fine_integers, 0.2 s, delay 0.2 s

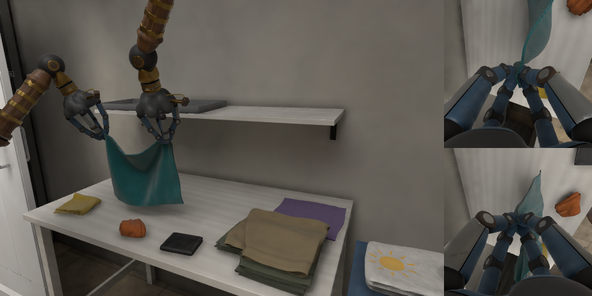R 644 -182 328, 35 9 -93, -74 63 -22, 4, tips 0 -13 180, 10 2 181, 0 11 183, -10 -4 181. L 613 102 327, 40 -20 -89, -64 -76 -12, 2, tips 0 10 180, 12 -4 180, 1 -12 180, -11 2 182. Base. Camera -153 -836 545, 85 46 -25, 47 -88 -3
64385,-18247,32757,-12111,24947,-1054,405,0,-1311,17961,1027,163,18126,-17,1054,18324,-1040,-401,18126,61297,10156,32684,28109,-10757,7178,217,0,1005,18036,1234,-352,18038,51,-1172,18035,-1145,248,18220,0,0,0

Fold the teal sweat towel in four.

64357,-19195,30627,-12144,25002,-804,0,0,414,16992,-1795,13,16329,45,-2036,16442,1756,4,16245,61208,10297,30657,28194,-10795,6999,0,0,-929,16872,-1439,-14,16327,-37,1529,16285,1827,42,16274,-17,13,1
